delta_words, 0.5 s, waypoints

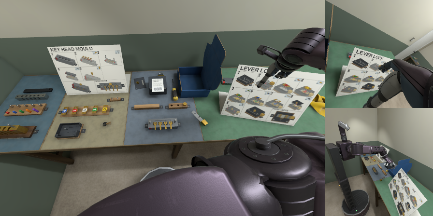R 405 347 352, 0 100 0, 75 0 66, 81, tips 13 -11 103, 20 89 104, 5 90 105, -8 34 55, -18 33 50. Base. Head -21 58. Camera 677, 0 85 53, 100 0 0

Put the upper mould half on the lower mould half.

R near 1 tipaway 0t500500500i500500500m500500500r500500500l500500500 B462408577 E500499
